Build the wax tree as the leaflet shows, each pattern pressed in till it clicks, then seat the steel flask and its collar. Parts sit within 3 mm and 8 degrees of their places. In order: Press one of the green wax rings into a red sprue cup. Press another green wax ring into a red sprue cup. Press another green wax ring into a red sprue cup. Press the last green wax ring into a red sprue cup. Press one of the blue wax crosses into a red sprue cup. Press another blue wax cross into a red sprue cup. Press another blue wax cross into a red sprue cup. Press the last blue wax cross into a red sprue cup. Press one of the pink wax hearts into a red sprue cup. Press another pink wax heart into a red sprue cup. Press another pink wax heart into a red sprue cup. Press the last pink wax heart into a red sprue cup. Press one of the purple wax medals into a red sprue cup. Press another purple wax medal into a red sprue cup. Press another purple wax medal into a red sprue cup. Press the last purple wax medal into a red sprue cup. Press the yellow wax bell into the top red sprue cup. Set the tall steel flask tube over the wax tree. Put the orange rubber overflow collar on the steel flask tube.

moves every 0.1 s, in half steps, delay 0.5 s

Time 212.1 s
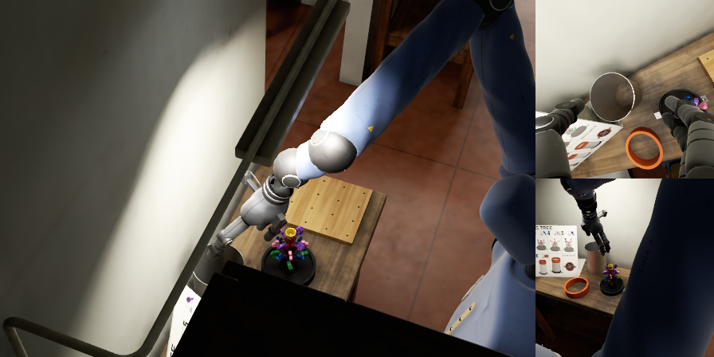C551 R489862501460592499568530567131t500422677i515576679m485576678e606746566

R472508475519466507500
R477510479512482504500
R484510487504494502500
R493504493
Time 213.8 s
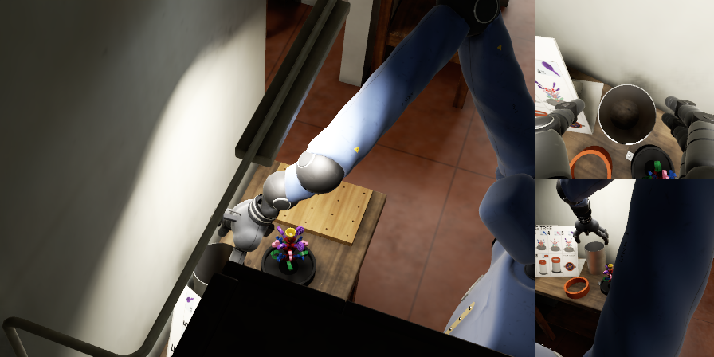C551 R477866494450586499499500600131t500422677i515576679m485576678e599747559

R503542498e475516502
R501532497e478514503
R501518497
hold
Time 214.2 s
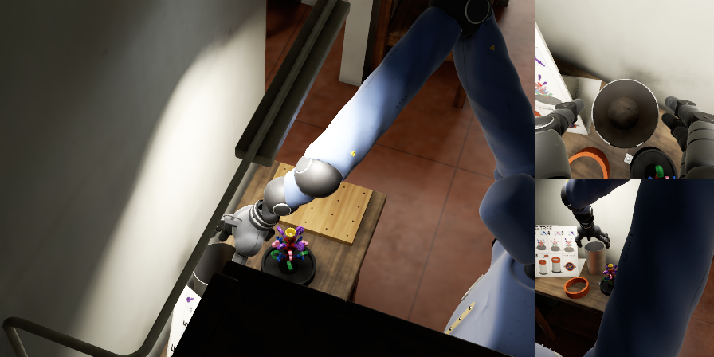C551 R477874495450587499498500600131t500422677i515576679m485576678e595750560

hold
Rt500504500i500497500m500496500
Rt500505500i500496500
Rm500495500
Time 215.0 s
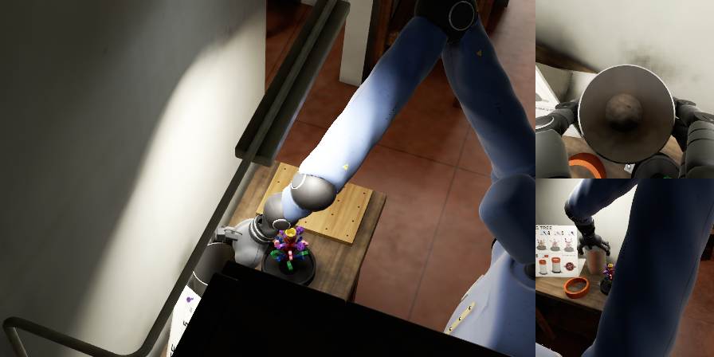C551 R477884495450587499498500600130t500423677i515576679m485575678e589752560

Rt500503500i500496500m500495500
Rt500503500i500496500m500501500
Rt500503500i500496500m500501500
Rt500503500i500496500
Rt500503500i500501500
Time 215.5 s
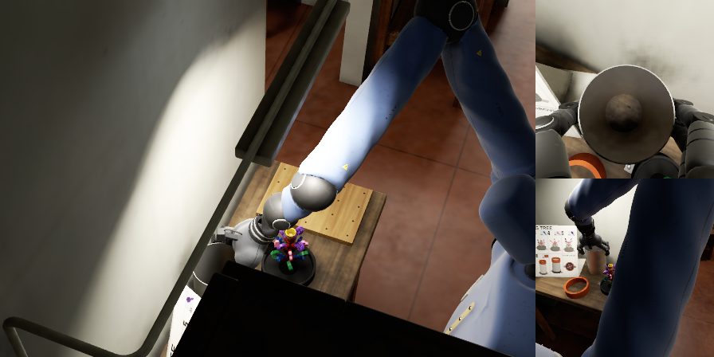C551 R477884495450587499498500600118t500428677i515570678m485568678e589752560

Rt500503500
Rt500503500i500496500m500496500
Rt500515501i500485501m500486501
Rt500527499i500476500m500477500
R501496497t500531498i500474500m500474500
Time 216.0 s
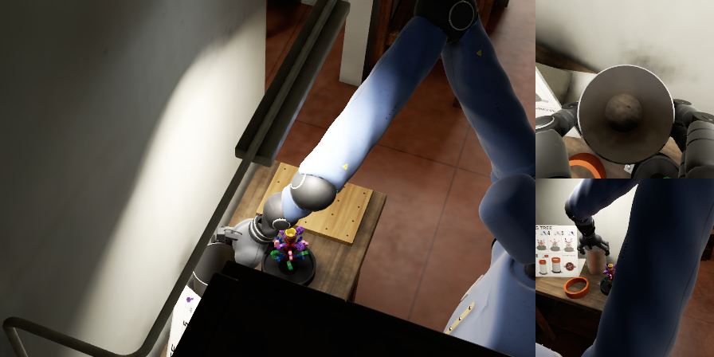C551 R477885495450587499498500600111t500433677i515566678m485568678e589752560

R501486497t500532497i500473499
R501472497m500474500
R502454496
R503438498
R503418498500494500500e540478507
R504408499501486497500e549478513
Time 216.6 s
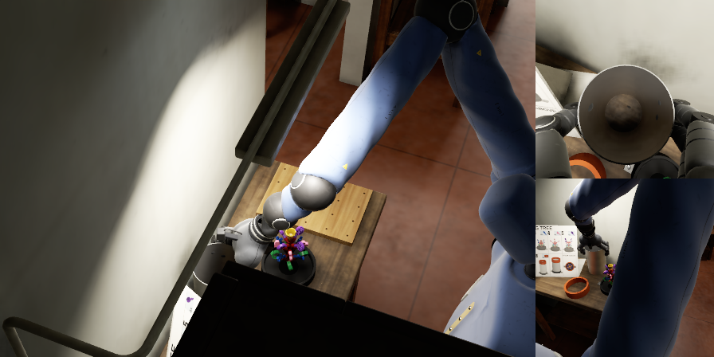C551 R477884495450587499498500600107t500436677i515564678m485565678e589753560

R511402505502476496500e555484529
R519406511501466494500e556492542
R525410517501460494500e560496551
R533416521499460496500e551510570
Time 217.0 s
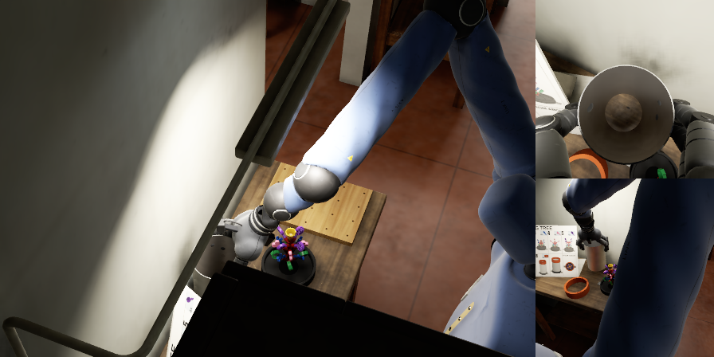C551 R478875495450587499497500600106t500436677i515564678m485565678e594750560

R540430521501462497500e541524583
R546444527499464498500e545524578
R556460535499462498500e557520572
R570468540497458499500e568522575
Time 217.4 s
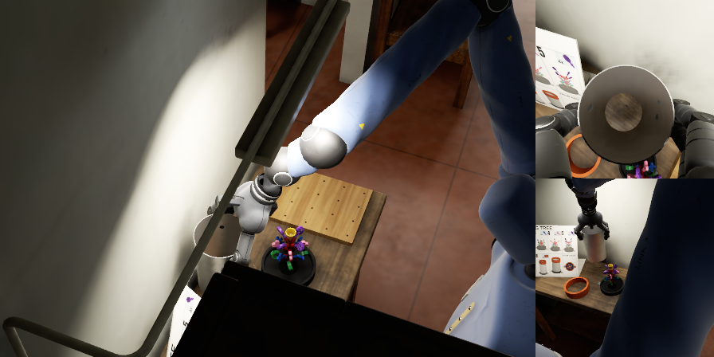C551 R480856497454588490477499597106t500436677i515564678m485565678e606746566

R576480543497458502500e570528581
R577490548495460503500e570536581
R573498545497464502500e565536572
R567498540497470502500e561534560
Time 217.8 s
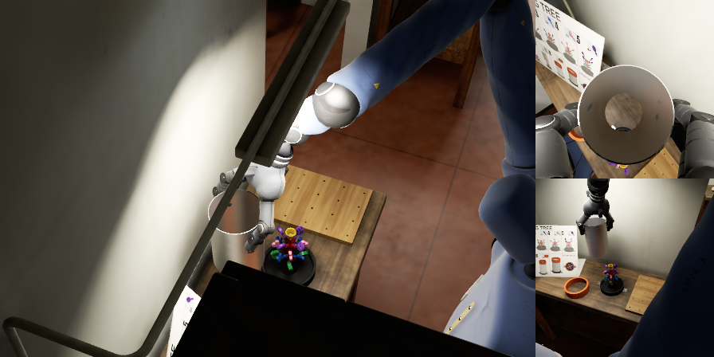C551 R489843503460589478451500587106t500436677i515564678m485565678e617749580

R556496530498480501500e553526544
R549498523498488501500e545522535
R534500516e529520529
R523500509e512522526
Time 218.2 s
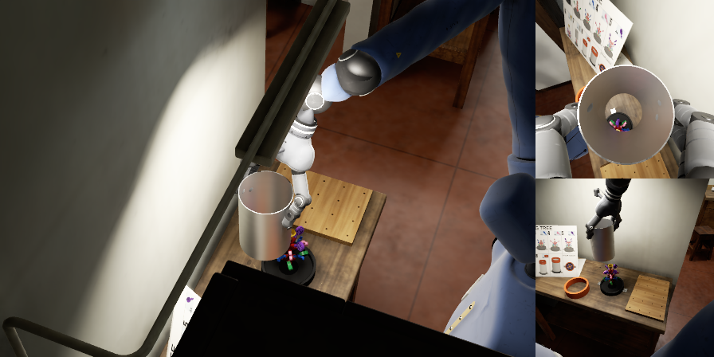C551 R505840513466587465428500569106t500436677i515564678m485565678e632754596

hold
R503496501
hold
hold
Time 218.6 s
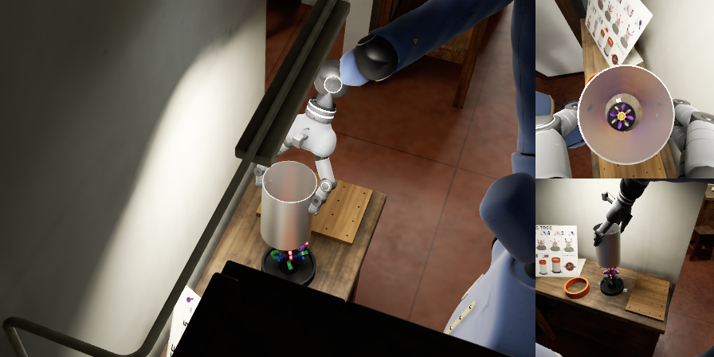C551 R516840519470586459419499559106t500436677i515564678m485565678e644760606

R502494496
hold
hold
hold
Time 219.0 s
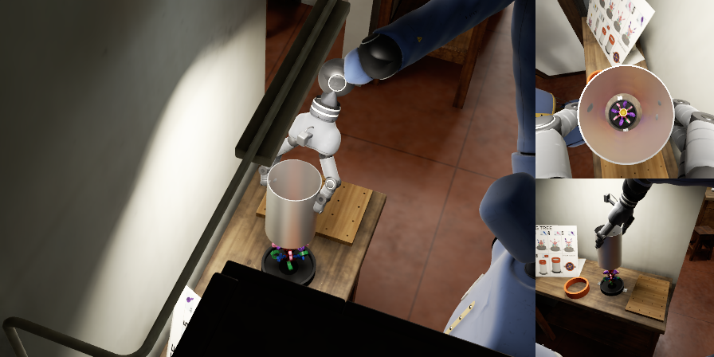C551 R518841520470586459419500559106t500436677i515564678m485565678e646762609

R501504497502500499500
R501516497502500496500
R501528497
R501538497502500499500
R502550499
R502556499e483516514
R501560497e480516513
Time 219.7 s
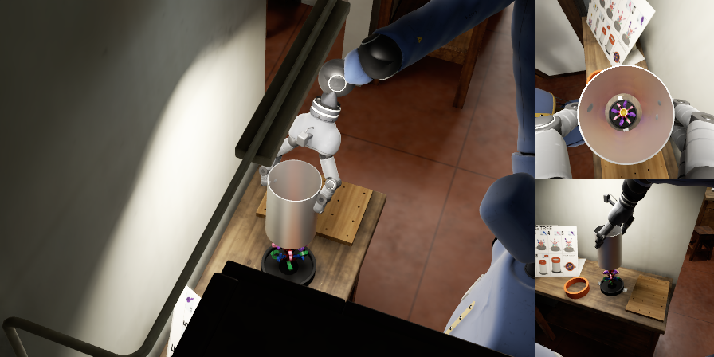C551 R518842520470586459419500559106t500436677i515564678m485565678e646762609

R501558497e478518514
R503558498e478518514
R503556498e480518513
R502548499e480518513
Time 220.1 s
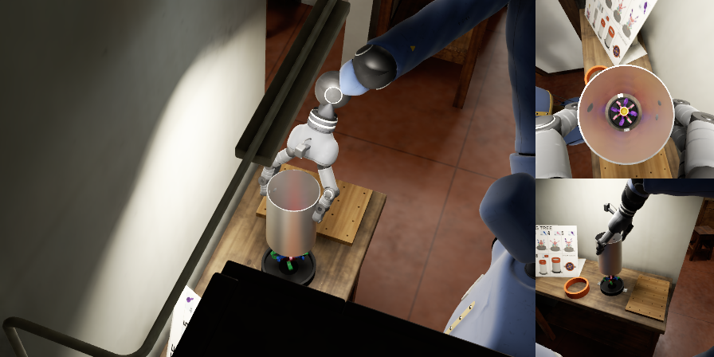C551 R518851520472587460419501559106t500436677i515564678m485565678e642764611

R501538497e483516511
R501524497
R503514498
hold
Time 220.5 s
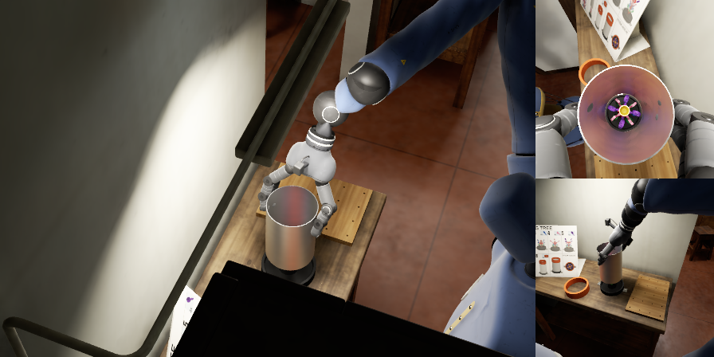C551 R518865520472587460419501559106t500436677i515564678m485565678e637767613

hold
R501494497
hold
hold
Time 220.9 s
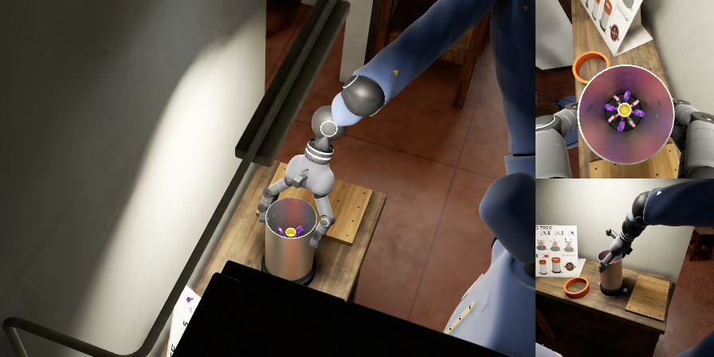C551 R518875520472587460419501559106t500436677i515564678m485565678e633769614

hold
hold
R502496499
R502500499
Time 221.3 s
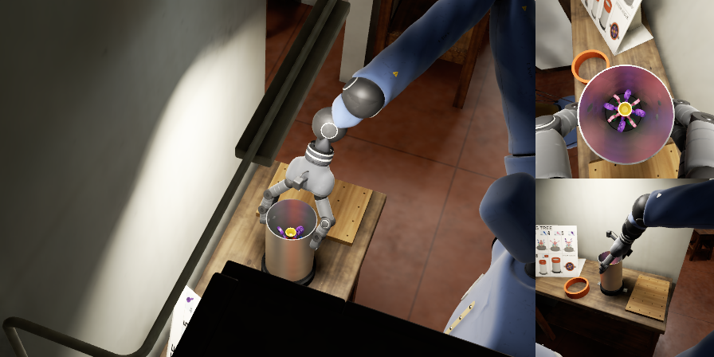C551 R518876520472587460419501559106t500436677i515564678m485565678e632770615

R501502497
R501504497
R501504497
R503504498
R502502499
R502502499
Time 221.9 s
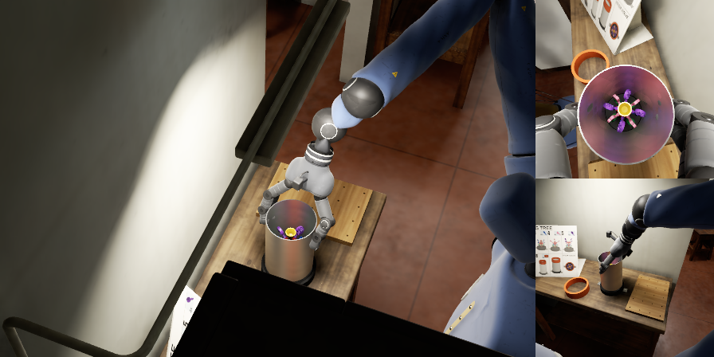C551 R518876520472587460419501559106t500436677i515564678m485565678e632770615

R501502497
R501504497
R501504497
R502502499
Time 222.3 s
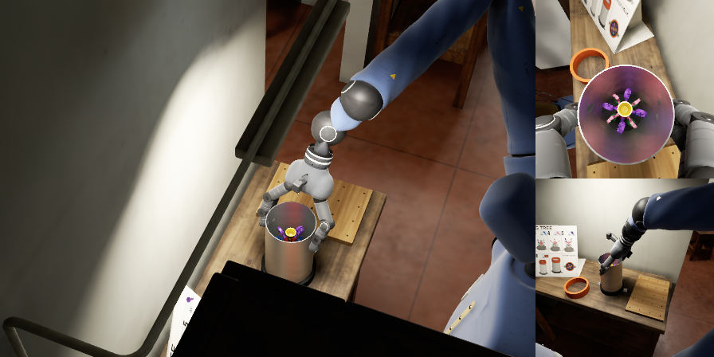C551 R518878520472587460419501559106t500436677i515564678m485565678e631770615

R502500499
R502500499
R501502497
R502494499
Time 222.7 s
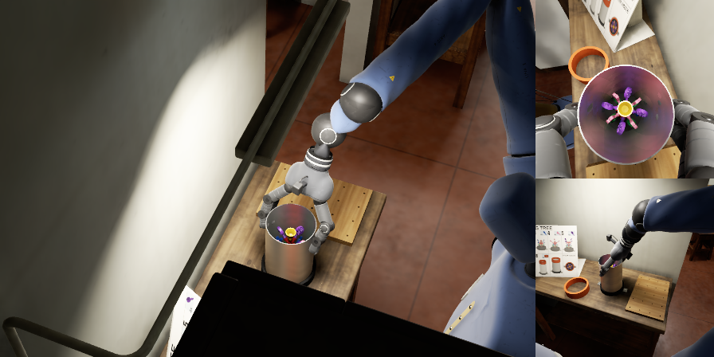C551 R518880520472587460419501559106t500436677i515564678m485565678e630771616

hold
hold
hold
hold
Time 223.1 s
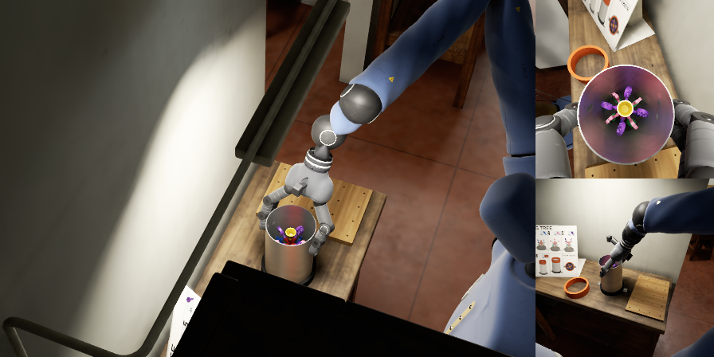C551 R518881520471587460419500559106t500435677i515564678m485565678e630772616

hold
R499498496t500516500i500487500m500487500
Rt500499500i500500501m500500501
Rt500499500i500502500m500502500
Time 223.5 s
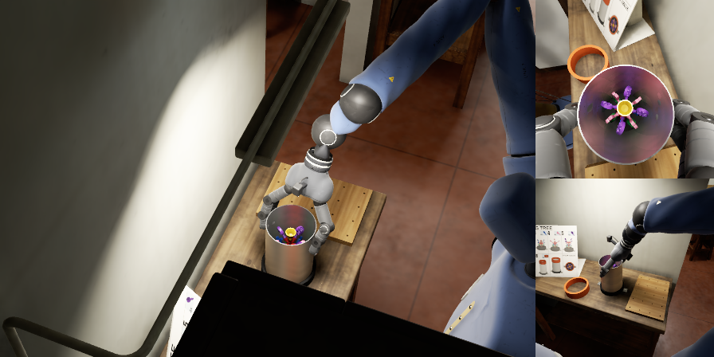C551 R518881520472587460419500559106t500435677i515564678m485565678e630772616

Rt500498500i500503500m500503500
Rt500497500i500503500m500503500
Rt500492500i500507500m500508500
Rt500491500m500507500
Rt500494500m500504500
Rt500498500
hold
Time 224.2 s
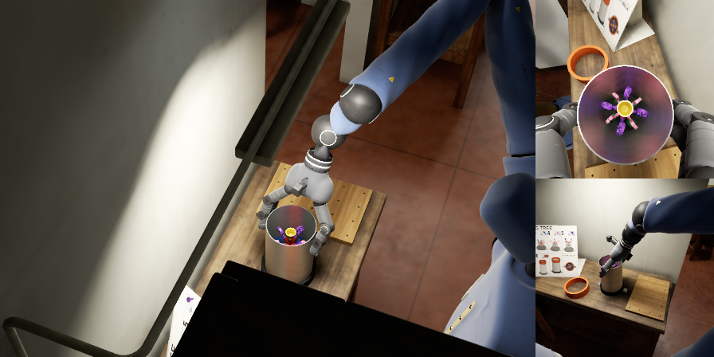C551 R518881520471587460419500559112t500432677i515567678m485567678e629772616

R502490496t500501500
R502476496
R501460497
R501444497
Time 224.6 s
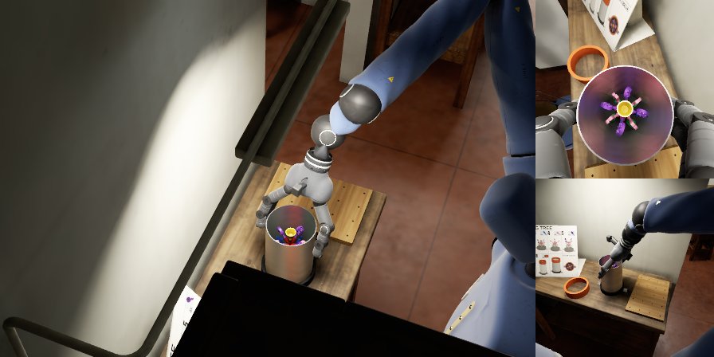C551 R518881520472587460419500559127t500424677i515573678m485574678e629772616

R501438497e528484491
R502442496e527484490
R501458497
R501480497
hold
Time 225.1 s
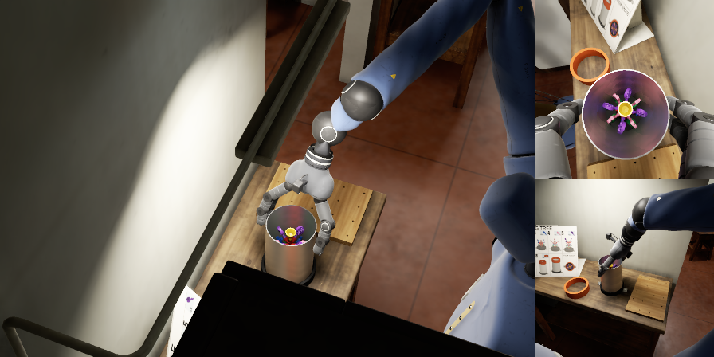C551 R518877520472587460419501559126t500425677i515573678m485574678e631771616

hold
R501498497
R502496496t500504500i500497500m500497500
R502490492t500512500i500489500m500489500
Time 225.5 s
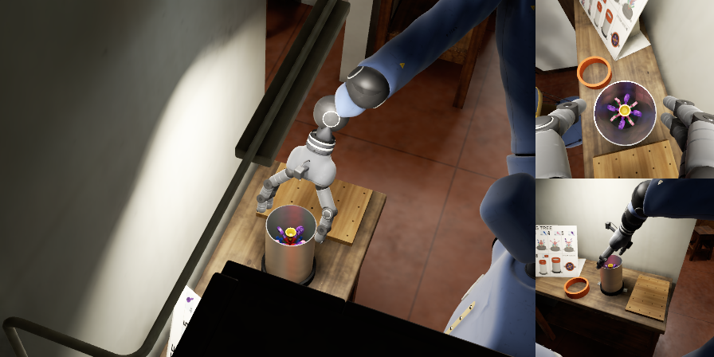C551 R518866520471587460419500559126t500425677i515573678m485574678e636767614

R505484485500502500500m500489500
R508478476502506499500t500509500i500489500m500489500
R512472468502510496500t500505500i500489500m500489500
R514468460503518493500t500504500i500489500m500489500
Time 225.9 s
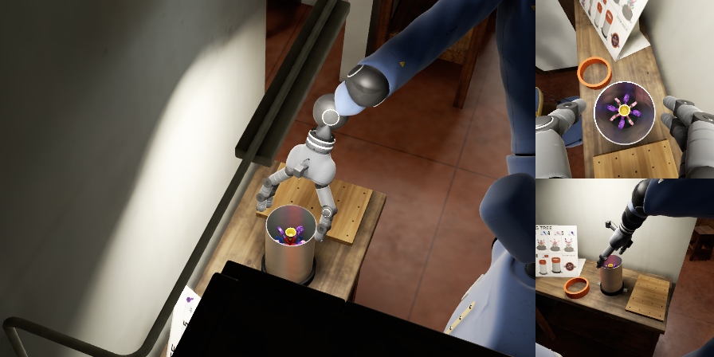C551 R518865520472587460419501559126t500425677i515573678m485574678e636767614

R515468457503526491500t500505500i500489500m500489500
R515468454507536488500t500507500i500488500m500488500e499452443
R516470451507542488500t500509500i500488500m500488500e486458447
R516476448508544490500t500509500i500488500m500488500e474472457
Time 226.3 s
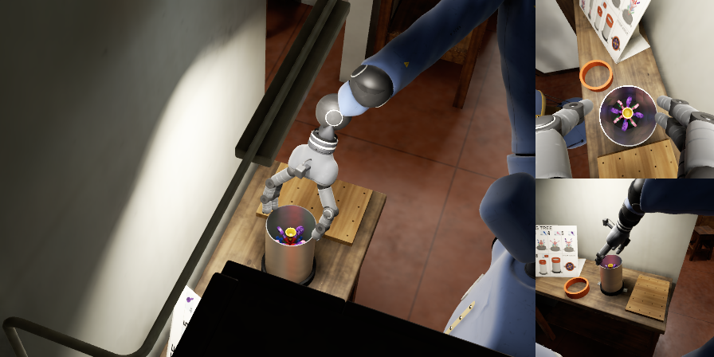C551 R519862517471588462421501561102t500437677i515561678m485561678e637766612

R516486451507544493500t500510500i500488500m500488500
R516500451507544493500t500512500i500488500m500488500
R517510450506544494500t500512500i500487500m500487500e461474444
R515524454505544497500t500512500i500487500m500487500e444488455
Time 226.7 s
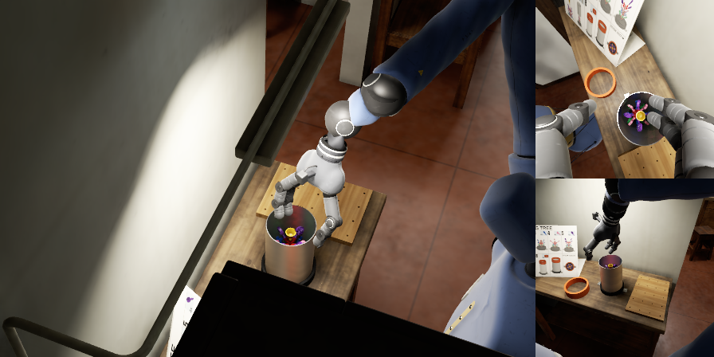C551 R522856509470591471437504577082t500443677i515547678m485548678e637758603

R514534460506546498500t500512500i500494500m500494500e443484446
R512540463507548500500t500512500i500495500m500494500e453476428
R511542462507548503500i500498500m500499500e457474416
R512542463505548504500t500506498i500492498m500492498e457476416
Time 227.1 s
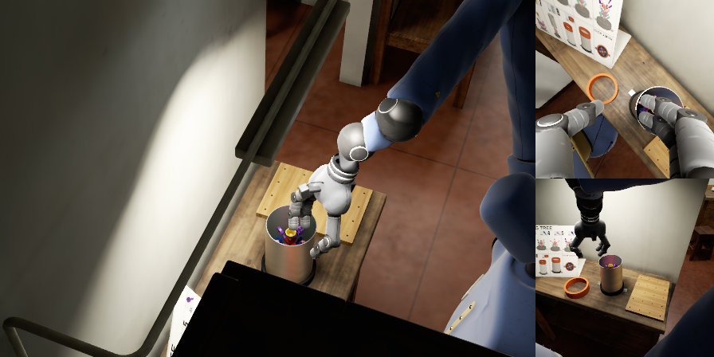C551 R525854499468594486465502594055t500456677i515533678m485534678e631751591

R511544466506548506500t500503500i500499500m500498500e439490425
R512544468506548508500t500506498i500495498m500495498e423504431
R511546469504548509500t500514496i500491497m500490497
R511546469505548511500t500501500i500500499m500499500
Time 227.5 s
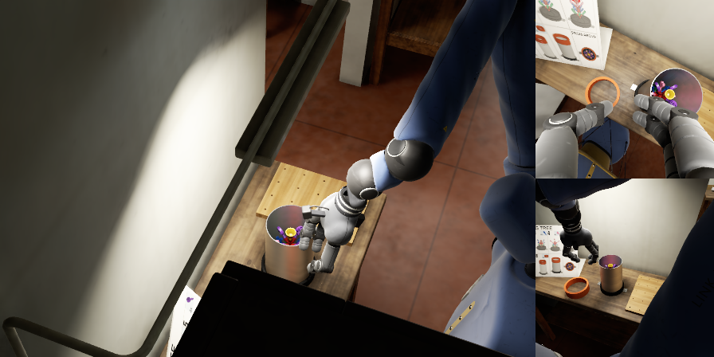C551 R528862492467594501499499600031t500471677i515524679m485524678e620746578

R511548469506546513500t500497502i500505502m500504502
R508554473504542514500t500494503i500507502m500507502
R507562478504536514500e446508404
R505564485504524509500e450514425
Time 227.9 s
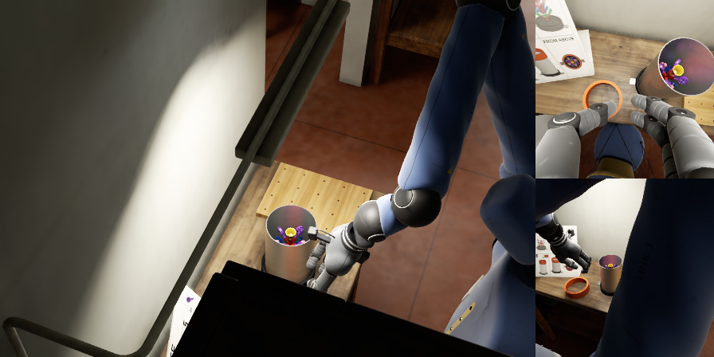C551 R530872486465592516534496594020t500477675i515519677m485519677e608744561

R503558491502512506500e454520452
R502550496e459520474
R502540499500500500500e467518483
R502528499
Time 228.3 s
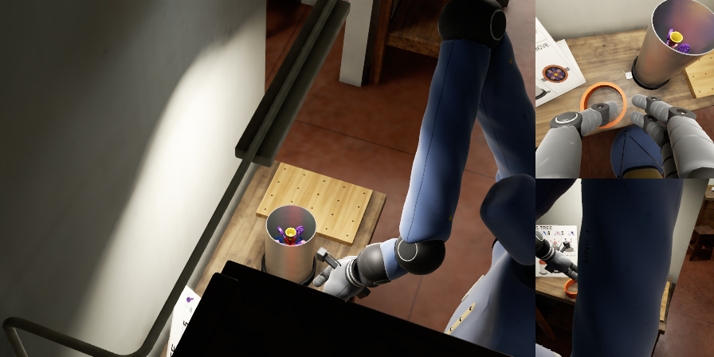C551 R532883480464588531563498578021t500477676i515521678m485520678e596743540

R502518496
R502508496
hold
hold
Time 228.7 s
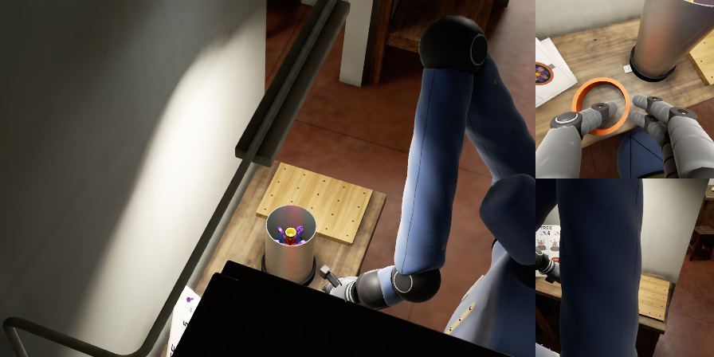C551 R532895479464586535569500572022t500477677i515522678m485521678e587747528

hold
hold
R497504507
R496510512
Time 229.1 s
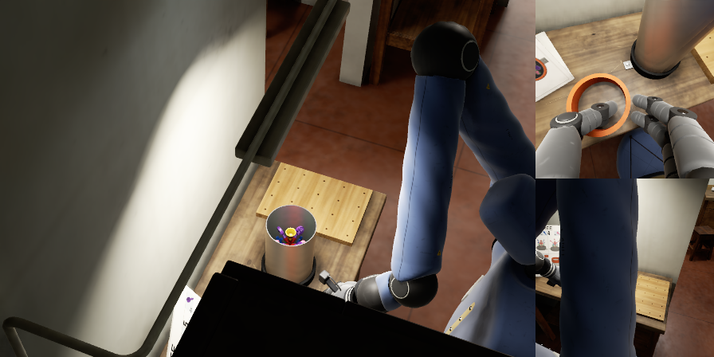C551 R532899479464587535569500572022t500477677i515522678m485521678e583749526

R496520512
R497526509
R499532506
R500534500
R501532497e476516485
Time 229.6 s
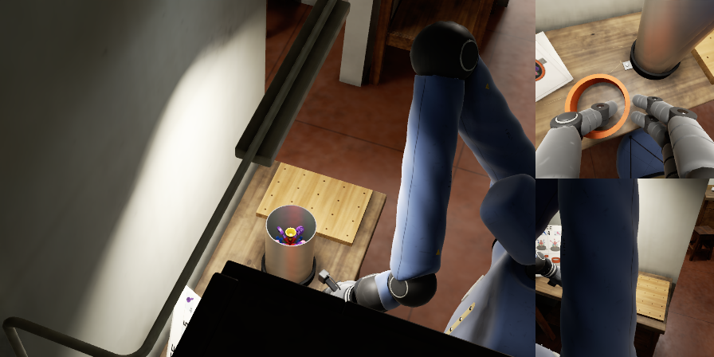C551 R532900480464587535569500572022t500477677i515522678m485521678e583749526

R501524497
R502512499
hold
hold
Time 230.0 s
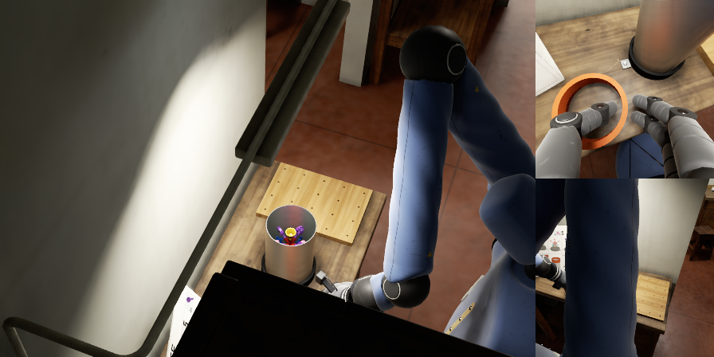C551 R531906483464587535569500572022t500477677i515522678m485521678e578752527

hold
Rt500504500i500496500m500496500
Rt500505500m500495500
Rt500505500i500496500
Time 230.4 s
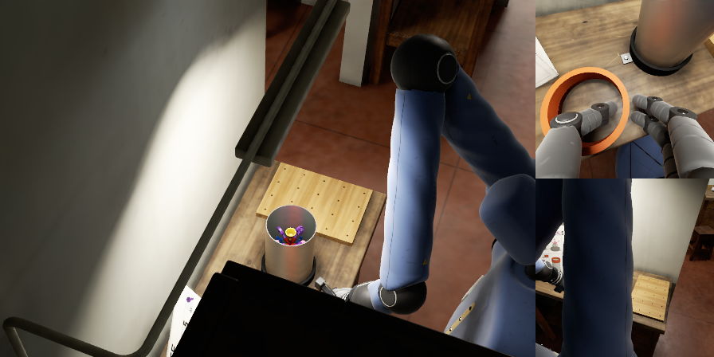C551 R531910482464587535569500572022t500477677i515522678m485521678e574755524

Rt500505500i500495500m500495500
Rt500505500m500495500
Rt500505500i500495500m500495500
Rt500505500i500495500m500495500
Rt500500499i500495500m500500499
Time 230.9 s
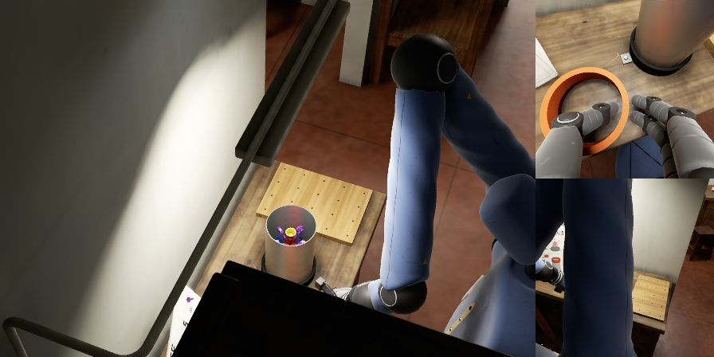C551 R531910482464587535569500572017t500480677i515519678m485519678e574755524

Rt500501499i500500499m500498499
Rt500512495i500493496m500491496
Rt500522490i500485493m500483493
Rt500528485i500479491m500478490
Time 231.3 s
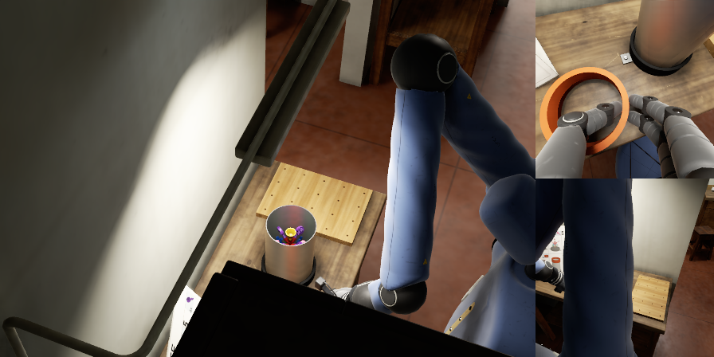C551 R531910482464587535569500572006t500485677i515514678m485514678e574755524

R501496497m500478490
R501484497i500480491
R502466499
R502444499
R502424499500498500500e555466536
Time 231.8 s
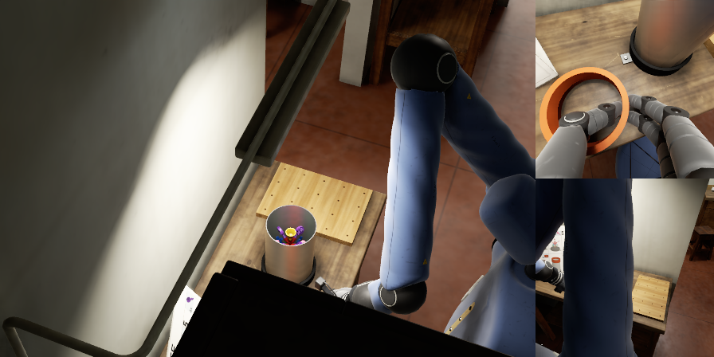C551 R531910482464587535569500572002t500488676i515512677m485513678e574755524

R502408499498488497500e572460558
R500398500496474493500e582464585
R498398508496462491500e584476612
R494402520496452491500e583490630
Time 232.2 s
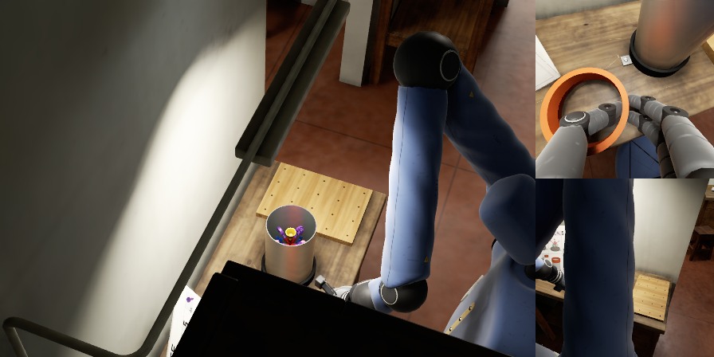C551 R531907482464587535569500572001t500488676i515511677m485512678e576753526

R487412535494448492500e579504642
R482420545496448493500e574516645
R477430556495448496500e571530645
R474434565496446498500
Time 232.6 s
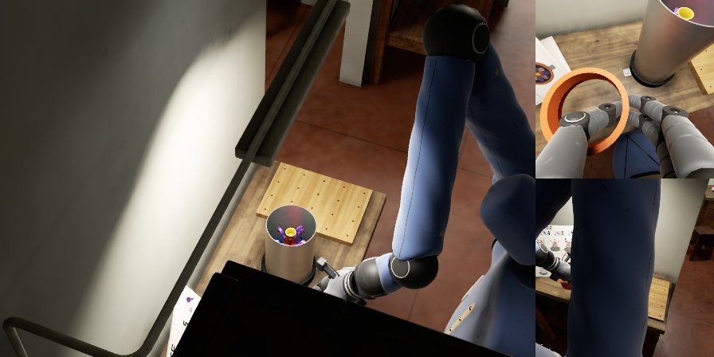C551 R531889482463588530562499578001t500488676i515511677m485512678e591745537

R472442571497446502500
R471450572496446505500
R468464579497448507500e559568622
R467480584498448508500e553574613
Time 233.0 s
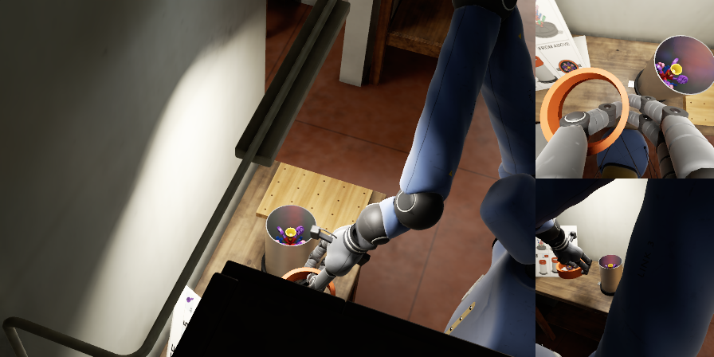C551 R529871489461591514530499595001t500488676i515511677m485512678e608745565

R467500584498450511500e547580608
R467514581498458511500e537580596
R469520573499470510500e527568573
R473518561500482507500e520550552
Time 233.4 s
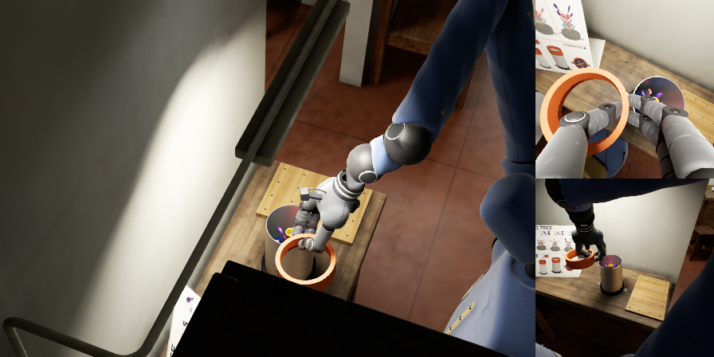C551 R523859504459591495490502600001t500488676i515511677m485512678e622755594

R481514541499492503500
R490510525
R497504509
hold
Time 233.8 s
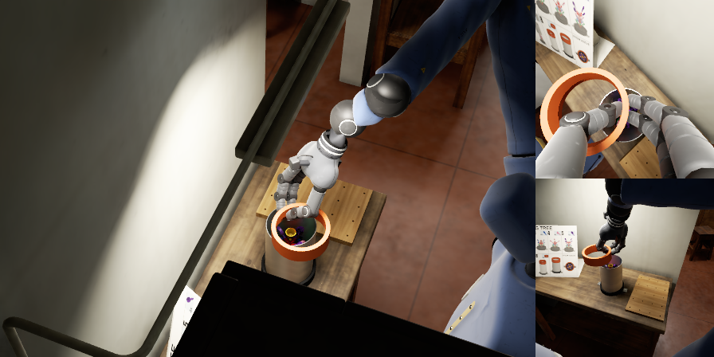C551 R515858522458588478456501590001t500488676i515511677m485512678e632770616

hold
hold
hold
hold
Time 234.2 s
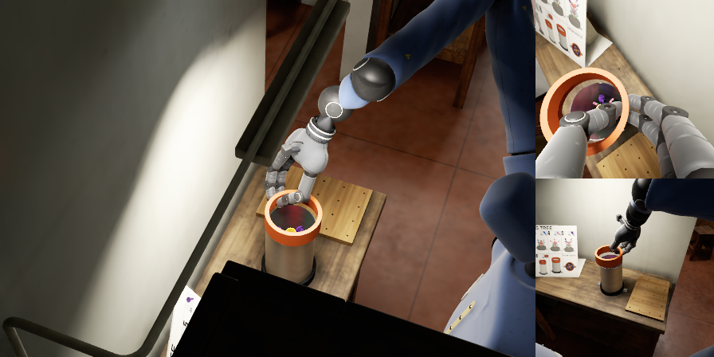C551 R511862532458587474448501586001t500488676i515511677m485512678e634778623

hold
R501500497
R499502498
R496506498
R498508497
R501508497
R503506498
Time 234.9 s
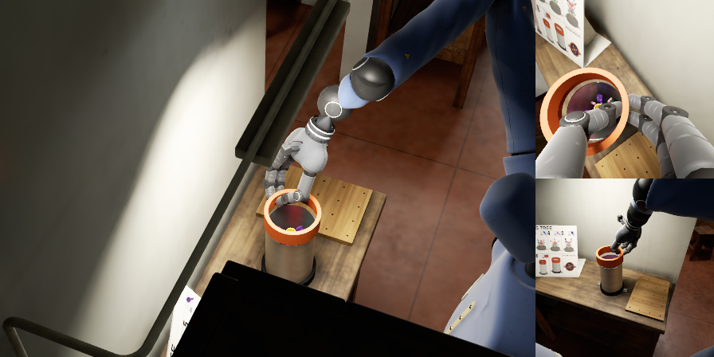C551 R511862533457587474449500586001t500488676i515511677m485512678e634778623

R502506496
R501508497
R501510497
R501508497
